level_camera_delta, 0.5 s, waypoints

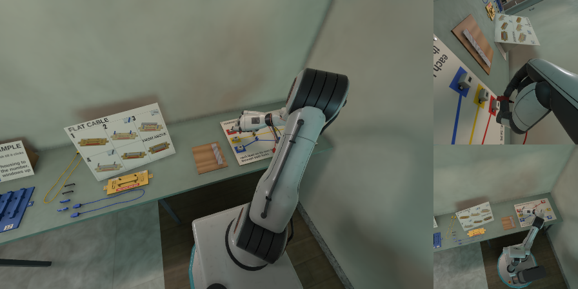R 138 695 658, -26 82 51, -96 -23 -13, 2, tips 25 49 154, 26 81 157, 9 64 89, -14 61 80, -31 60 73. Base. Camera 1580, 0 78 62, 100 0 0

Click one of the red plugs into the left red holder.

R459490559550488485498t503525486i506476484m500500501r500500500l501500499
